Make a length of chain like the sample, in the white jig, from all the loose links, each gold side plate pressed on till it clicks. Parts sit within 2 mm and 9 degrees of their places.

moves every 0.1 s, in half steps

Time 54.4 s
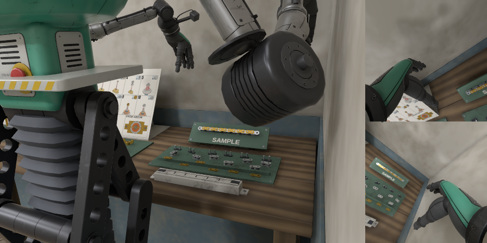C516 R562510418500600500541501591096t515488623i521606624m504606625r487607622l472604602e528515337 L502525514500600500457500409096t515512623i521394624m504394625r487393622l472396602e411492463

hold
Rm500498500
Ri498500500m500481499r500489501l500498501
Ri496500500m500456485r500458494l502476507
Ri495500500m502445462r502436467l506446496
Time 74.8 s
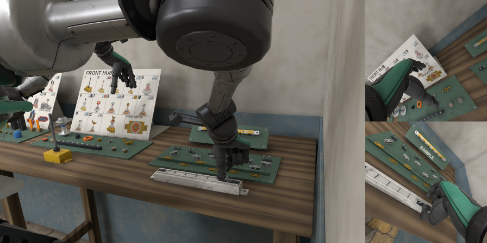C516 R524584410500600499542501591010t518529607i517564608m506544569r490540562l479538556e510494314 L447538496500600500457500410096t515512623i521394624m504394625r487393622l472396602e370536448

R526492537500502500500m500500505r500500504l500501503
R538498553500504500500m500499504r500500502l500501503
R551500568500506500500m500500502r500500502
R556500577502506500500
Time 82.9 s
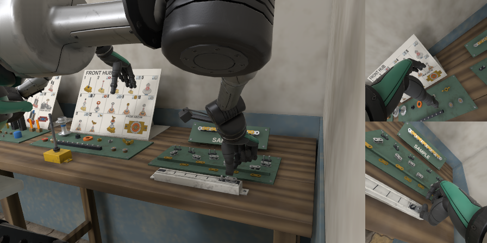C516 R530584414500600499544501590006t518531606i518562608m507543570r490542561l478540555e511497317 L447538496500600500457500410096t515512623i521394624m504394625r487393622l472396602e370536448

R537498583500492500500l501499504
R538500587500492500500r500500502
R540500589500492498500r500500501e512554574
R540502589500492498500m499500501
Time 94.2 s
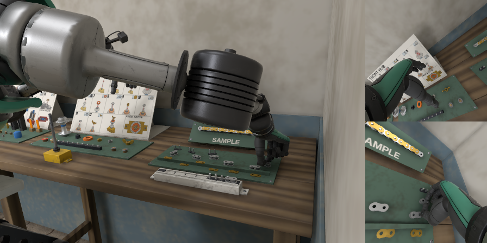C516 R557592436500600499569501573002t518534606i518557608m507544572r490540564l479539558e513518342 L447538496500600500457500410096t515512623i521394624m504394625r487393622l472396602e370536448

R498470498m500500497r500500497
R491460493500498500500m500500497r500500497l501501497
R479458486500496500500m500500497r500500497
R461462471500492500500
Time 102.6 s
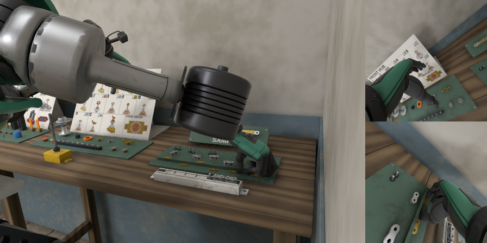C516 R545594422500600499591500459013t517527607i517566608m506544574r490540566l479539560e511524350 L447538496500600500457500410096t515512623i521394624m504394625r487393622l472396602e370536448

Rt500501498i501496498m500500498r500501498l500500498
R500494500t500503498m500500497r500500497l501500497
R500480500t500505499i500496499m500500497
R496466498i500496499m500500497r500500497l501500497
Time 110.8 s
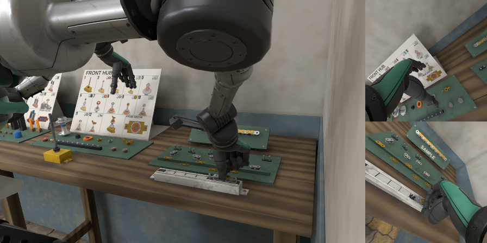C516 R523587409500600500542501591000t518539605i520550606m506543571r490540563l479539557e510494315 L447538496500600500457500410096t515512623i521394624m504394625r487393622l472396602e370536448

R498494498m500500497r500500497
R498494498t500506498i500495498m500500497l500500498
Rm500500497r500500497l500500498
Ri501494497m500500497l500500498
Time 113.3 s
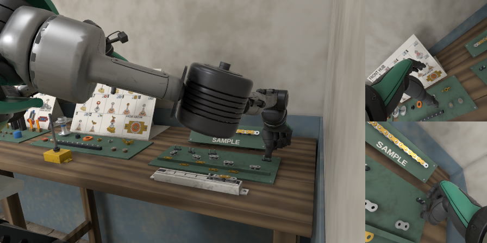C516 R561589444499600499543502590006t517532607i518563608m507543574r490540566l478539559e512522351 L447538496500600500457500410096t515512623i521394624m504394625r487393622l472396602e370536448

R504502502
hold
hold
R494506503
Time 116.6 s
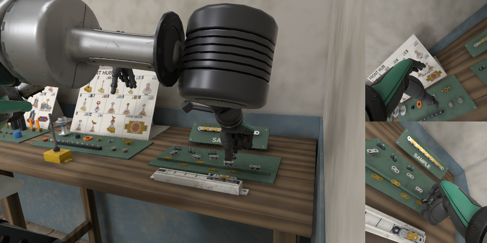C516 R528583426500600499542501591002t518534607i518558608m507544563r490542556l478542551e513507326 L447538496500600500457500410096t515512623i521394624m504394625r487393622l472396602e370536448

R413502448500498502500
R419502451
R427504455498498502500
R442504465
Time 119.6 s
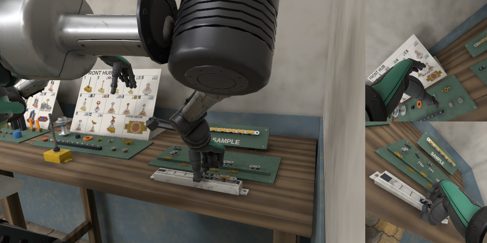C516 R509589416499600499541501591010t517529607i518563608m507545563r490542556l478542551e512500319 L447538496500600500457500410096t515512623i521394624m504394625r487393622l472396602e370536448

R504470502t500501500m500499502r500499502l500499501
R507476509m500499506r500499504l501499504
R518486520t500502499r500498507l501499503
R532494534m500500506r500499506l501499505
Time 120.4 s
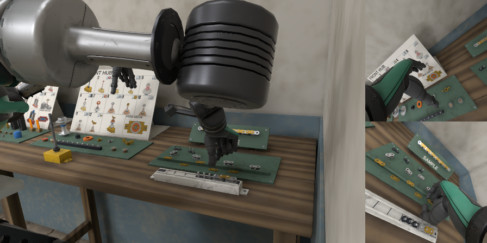C516 R521584428499600499541502591007t517531606i518563608m506543574r490540565l478540557e513508325 L447538496500600500457500410096t515512623i521394624m504394625r487393622l472396602e370536448

R556506555502502498500e505538547
R551512550
R540516539
R527518527l501499501
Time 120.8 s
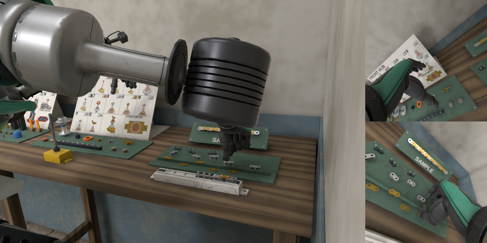C516 R531587438499600499542501591007t517531606i518563608m506543574r490540566l478540559e514515334 L447538496500600500457500410096t515512623i521394624m504394625r487393622l472396602e370536448

R515514514
R506506505
hold
hold
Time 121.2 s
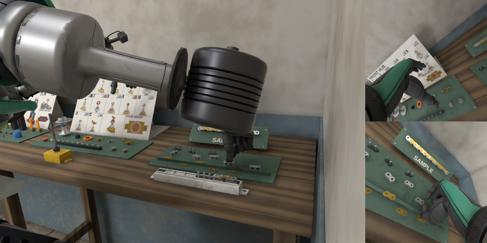C516 R533589440500600499542501591007t517531606i518563608m506543574r490540566l479539560e513517336 L447538496500600500457500410096t515512623i521394624m504394625r487393622l472396602e370536448

R494504503500490500500
R487510507500480500500
R487514507500480500500
R491514505500486498500
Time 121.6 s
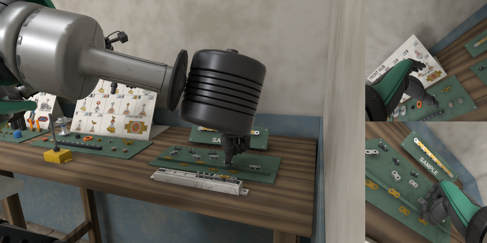C516 R531591441500600499532501595007t517531606i518563608m506543574r490540566l479539560e513518337 L447538496500600500457500410096t515512623i521394624m504394625r487393622l472396602e370536448

R496512502
R498510500500498500500
hold
hold
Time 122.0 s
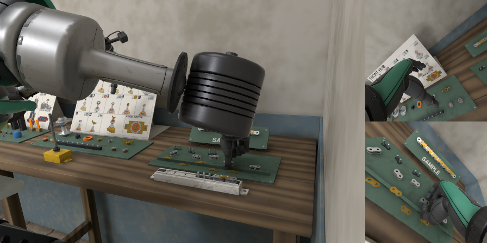C516 R530592441500600499530501595007t517531606i518563608m506543574r490540566l479539560e513519338 L447538496500600500457500410096t515512623i521394624m504394625r487393622l472396602e370536448

hold
Rt500505500i501495499
hold
Ri501495500
Ri500495500
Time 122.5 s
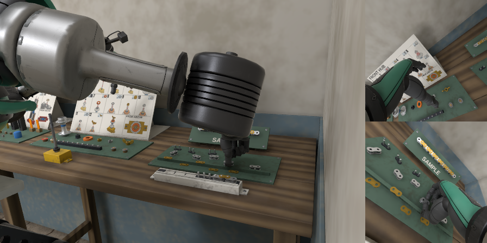C516 R530592441500600499530501595001t517535607i519559608m506543574r490540566l479539560e513519338 L447538496500600500457500410096t515512623i521394624m504394625r487393622l472396602e370536448

Rt500499499i500498499
Rt501502497i501496497m500500498r500500498l500500498
Rt501503497m501500497r500500497
Rt501502499i500500499m501500497l501500497
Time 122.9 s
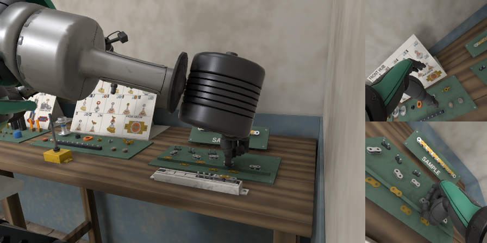C516 R530592441500600499530501595002t518534606i519558607m506543572r490540564l479539558e513519338 L447538496500600500457500410096t515512623i521394624m504394625r487393622l472396602e370536448

R498490500t500503499i500498499m500500497r500500497l501500497
R498476500m500500497r500500497
R496464496i500497499m500500497l500500498
R491458487500502500500m500500497r499501498l500501498
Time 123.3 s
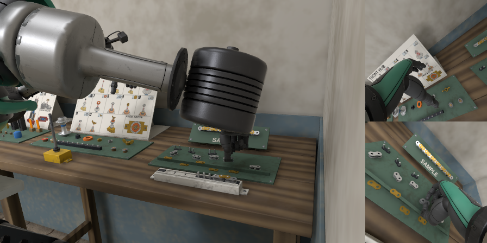C516 R530588440500600499530500595001t518534606i518558607m507543568r491540561l479539555e513517337 L447538496500600500457500410096t515512623i521394624m504394625r487393622l472396602e370536448

R483458470500504500500m500501498
R471466450500508500500l500501499
R460480429500512500500i500496499m500501499r500501499l500501499
R451492416500514502500t501504499i501496499m500501499r500501498
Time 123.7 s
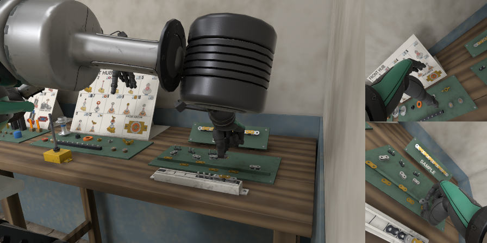C516 R524582429501600500536500593002t517534606i518558607m506544566r490541559l479541553e513509327 L447538496500600500457500410096t515512623i521394624m504394625r487393622l472396602e370536448

R449500414500514502500t501505498i501495498m500501498l500501498
R453504420500512502500m500501498r500501498
R463506437500510502500t500506497i501494497m500500498r500501498
R474506459500506502500t500507496
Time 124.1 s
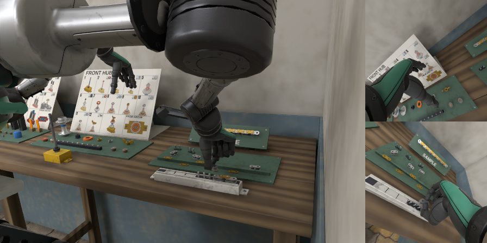C516 R515582415500600500544500590002t518534606i519557608m506545564r490542557l478541552e511496317 L447538496500600500457500410096t515512623i521394624m504394625r487393622l472396602e370536448

R486504478498504500500m500500499r500501499l500501499
R495502489498502500500i501493496
hold
hold
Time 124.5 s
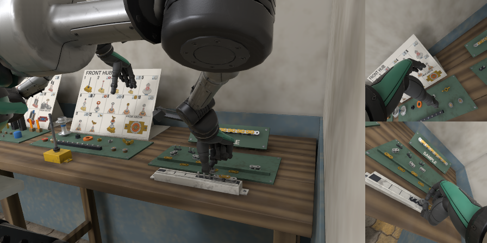C516 R514583413500600500545500589002t517535606i518558608m506545563r490543556l478542551e510494316 L447538496500600500457500410096t515512623i521394624m504394625r487393622l472396602e370536448

hold
R498500502
R494502503500504502500
R491502505500506502500
R491504505
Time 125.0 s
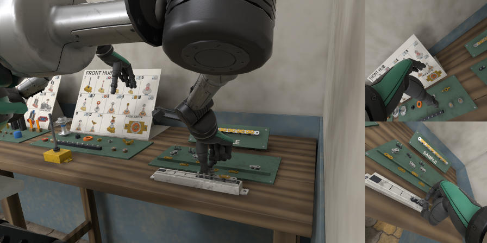C516 R513583413499600499547501588002t517535606i518558608m506545563r490543556l478542551e511495316 L447538496500600500457500410096t515512623i521394624m504394625r487393622l472396602e370536448

R494506503500502500500
R498510500
R500510500498498500500
R500500500500500500500
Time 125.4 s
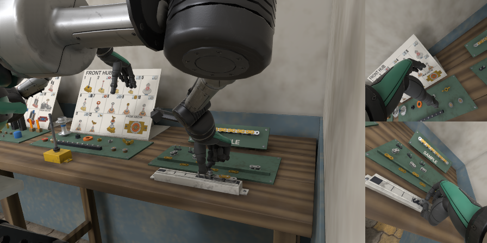C516 R513584414499600499547501588002t517534606i518558608m506545563r490543556l478542551e511497317 L447538496500600500457500410096t515512623i521394624m504394625r487393622l472396602e370536448

R498498500500500500500
hold
hold
hold
hold
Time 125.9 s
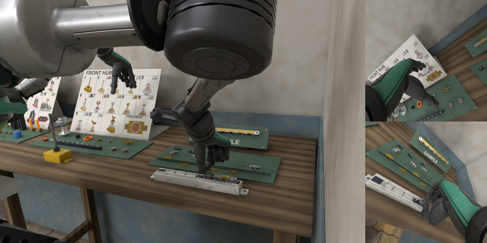C516 R512584414499600499547501588002t517534606i518557608m506545563r490543556l478542551e511497317 L447538496500600500457500410096t515512623i521394624m504394625r487393622l472396602e370536448

R500498500500498500500
R498494500
R500490498
R507492495
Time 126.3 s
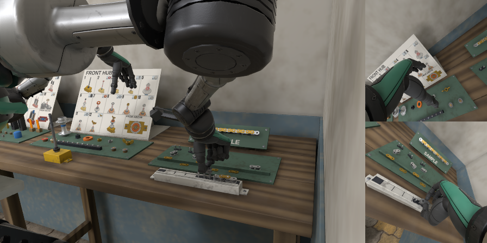C516 R512583414499600499546501589002t517534606i518557608m506545563r490543556l478542551e511496316 L447538496500600500457500410096t515512623i521394624m504394625r487393622l472396602e370536448

R511496493
R509500495
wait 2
R500498500
hold
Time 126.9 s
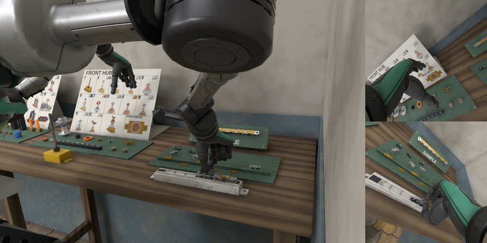C516 R514583413499600499546501589002t517534606i518557608m506545563r490543556l478542551e511495316 L447538496500600500457500410096t515512623i521394624m504394625r487393622l472396602e370536448

R498500500500502500500
R494502503500504500500
R491504505500506500500
R493504505
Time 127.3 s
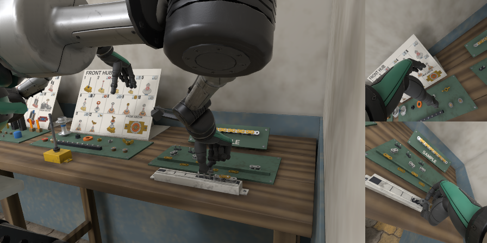C516 R513583413499600499549501587002t517534606i518557608m506545563r490543556l478542551e511496316 L447538496500600500457500410096t515512623i521394624m504394625r487393622l472396602e370536448

R496506504
R498508500
R500510500
R500510500500494500500
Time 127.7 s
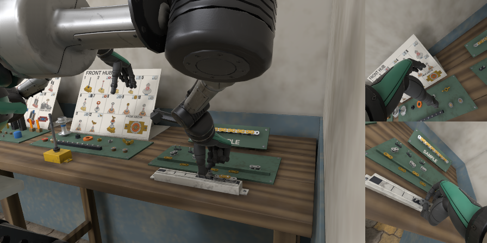C516 R513585414499600499549501587002t517534606i518557608m506545563r490543556l478542551e511497317 L447538496500600500457500410096t515512623i521394624m504394625r487393622l472396602e370536448

R500512500500490500500
R500510500500492500500
R500510500500496500500
R500506502500498500500
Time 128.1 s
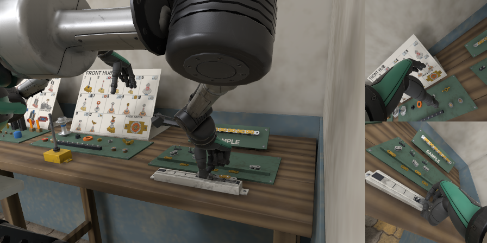C516 R513587414499600499545501590002t517534606i518557608m506545563r490543556l478542551e511498317 L447538496500600500457500410096t515512623i521394624m504394625r487393622l472396602e370536448

hold
R500500500
hold
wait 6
Rt501505498i501494497
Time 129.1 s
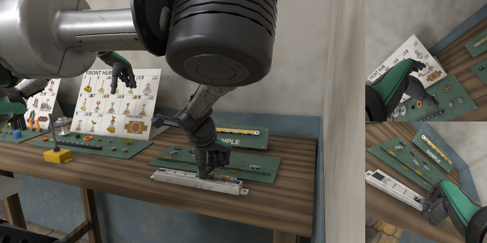C516 R513587414499600499544501590002t517534606i518557608m506545563r490543556l478542551e511498318 L447538496500600500457500410096t515512623i521394624m504394625r487393622l472396602e370536448

Rt500502499i500498499
Rt500499500i500501500
Rt500498500i500502500
Rt500497500i500503500
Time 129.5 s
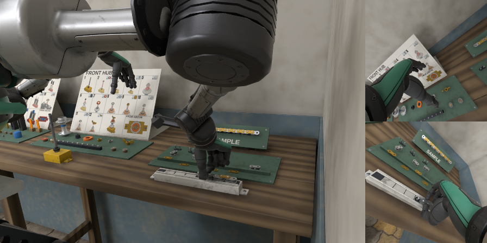C516 R513588414499600499544501590004t517533606i518559607m506545563r490543556l478542551e511498318 L447538496500600500457500410096t515512623i521394624m504394625r487393622l472396602e370536448

Rt500494501i499506500m500499503r500499502l500499502
Rt499491501i498511500m500500506r500497504l500499503
Rm500500506r500498507l501498506
Ri499506500m500500506l500499503
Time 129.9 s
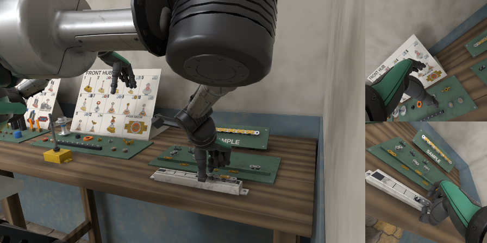C516 R513588414499600499544501590018t517524607i517569608m506545569r490540562l478540555e511498318 L447538496500600500457500410096t515512623i521394624m504394625r487393622l472396602e370536448

Rm500499505r500500504l501498503
R500498500m500499504r500500502l501499503
R500488500t500500499r500500502l501499503
R500480500r500500502
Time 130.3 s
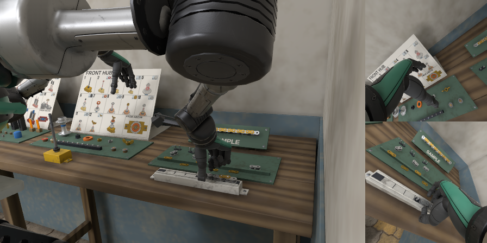C516 R513586414499600499544501590018t517524606i517570608m506544573r490541565l479539559e511498317 L447538496500600500457500410096t515512623i521394624m504394625r487393622l472396602e370536448

R504478502500506500500m500500501l500500501
R506486505500516500500
R513494510500532500500
R519498514500546500500
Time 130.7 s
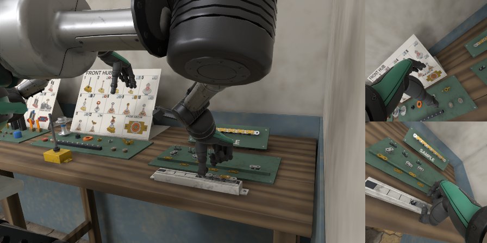C516 R515584415499600499557501582018t517524606i517570608m506544574r490540566l479539559e511498318 L447538496500600500457500410096t515512623i521394624m504394625r487393622l472396602e370536448

R524500517500560500500
R528498519500568500500
R528500521500574498500
R530500521498574498500
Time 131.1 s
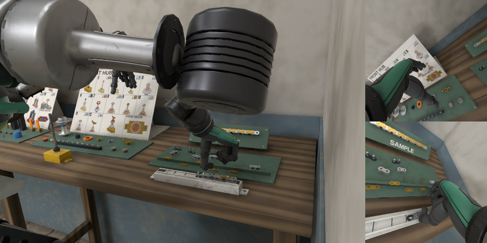C516 R520584419499600500589501547018t517524606i517570608m506544574r490540566l479539559e513508325 L447538496500600500457500410096t515512623i521394624m504394625r487393622l472396602e370536448

R528500521498574500500
R530500521500574500500
R528504521500574500500e494554574
R528506521498572500500
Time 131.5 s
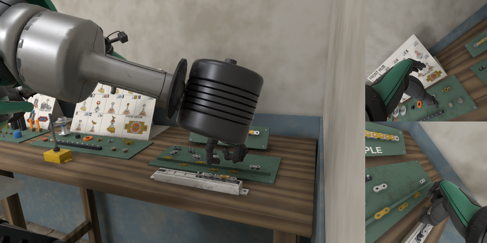C516 R526584423499600500600501497018t517524606i517570608m506544574r490540566l479539559e512521338 L447538496500600500457500410096t515512623i521394624m504394625r487393622l472396602e370536448

R524510519498566500500
R520516516498558498500
R515520512498542498500
R509518509498526500500
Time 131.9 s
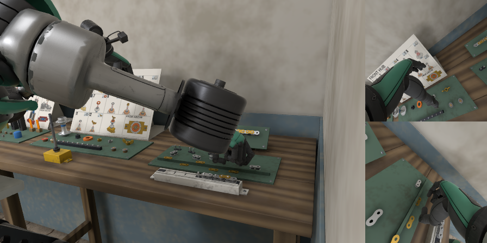C516 R530588427499600499593500462018t517524606i517570608m506544574r490540566l479539559e509528351 L447538496500600500457500410096t515512623i521394624m504394625r487393622l472396602e370536448

R504512502500512500500
hold
hold
hold
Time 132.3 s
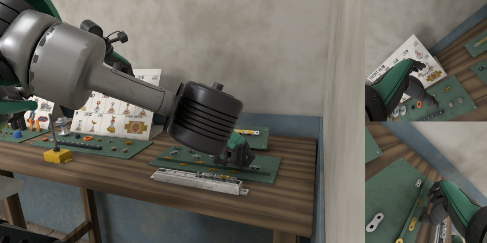C516 R530589427499600499591500459018t517524606i517570608m506544574r490540566l479539559e509530353 L447538496500600500457500410096t515512623i521394624m504394625r487393622l472396602e370536448

R502508504
R503516510
R503520510500502498500
R501520506
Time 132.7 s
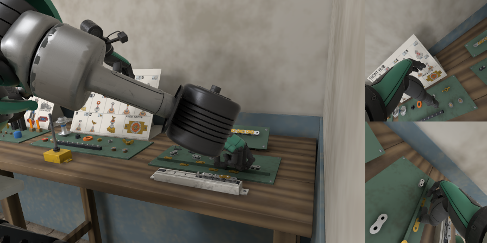C516 R531592428500600499591500459018t517524606i517570608m506544574r490540566l479539559e508531354 L447538496500600500457500410096t515512623i521394624m504394625r487393622l472396602e370536448

R502518502
R500512502
R500506500
hold
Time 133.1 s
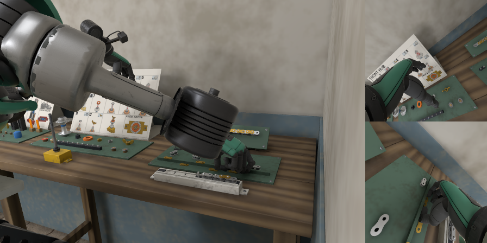C516 R531594429500600499591500459018t517524606i517570607m506544574r490540566l479539559e507532355 L447538496500600500457500410096t515512623i521394624m504394625r487393622l472396602e370536448

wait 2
Rt501505500i501496500
hold
Ri501496500
Ri500496501
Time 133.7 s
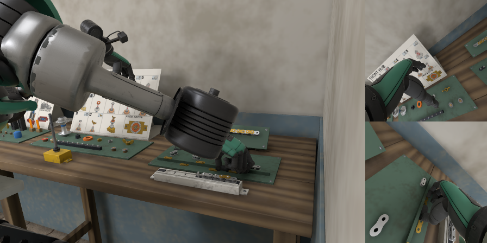C516 R531594429500600499591500459013t517527606i518567607m506544574r490540566l479539559e507532355 L447538496500600500457500410096t515512623i521394624m504394625r487393622l472396602e370536448

Rt500498500i500499500
Rt500501499i500497499m500500497r500500498l500500498
R498494500r500500497l501500497
R498478500t500504499i500496499m500500497
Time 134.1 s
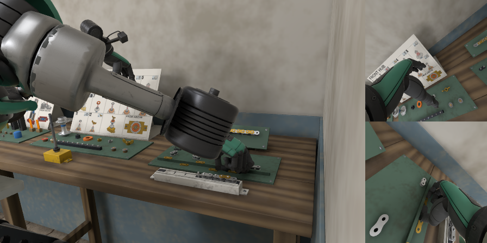C516 R531594429500600499591500459013t517527606i518566607m506544572r490540564l479539558e507532355 L447538496500600500457500410096t515512623i521394624m504394625r487393622l472396602e370536448

R498464498t500504499i501495499m500500497r500500497l501501497
R493456493m500500497r500500497
R482458480i501495498m500500497l500500498
R472466467500498502500m500500497r500500497l500500498
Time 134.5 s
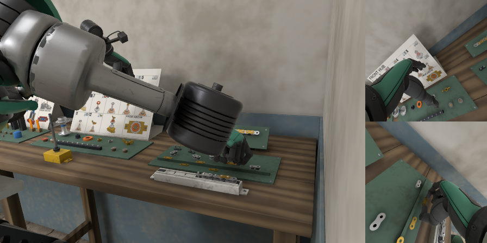C516 R529586427500600500591500459013t517527607i518566608m507544569r490540561l479540555e509530353 L447538496500600500457500410096t515512623i521394624m504394625r487393622l472396602e370536448

R461478455e513480459
R452488446m500500497r500501497l500501498e511480455
R450498444498498500500
R454504446
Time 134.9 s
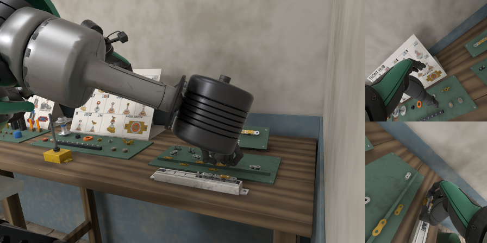C516 R520583417500600499592500460013t517527607i518565608m507544565r490541558l479540552e511526344 L447538496500600500457500410096t515512623i521394624m504394625r487393622l472396602e370536448

R463506458m500501498r499501499l500501499
R475506473
R487504486
R494502495
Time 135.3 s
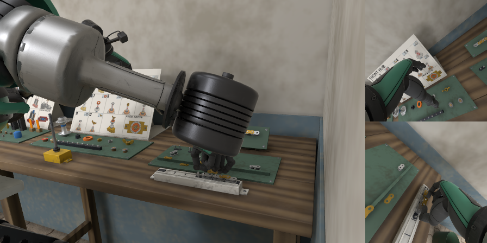C516 R515584410500600499592500460013t517527607i518565608m507545563r490542557l478541552e511525339 L447538496500600500457500410096t515512623i521394624m504394625r487393622l472396602e370536448

R498500498
hold
hold
R502502504
R503506506502502500500
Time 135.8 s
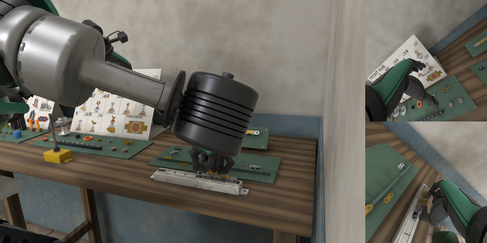C516 R515584410500600499592500460013t517527607i518565608m507545563r490542557l478541552e511525339 L447538496500600500457500410096t515512623i521394624m504394625r487393622l472396602e370536448

R501506506
R500506502
hold
hold
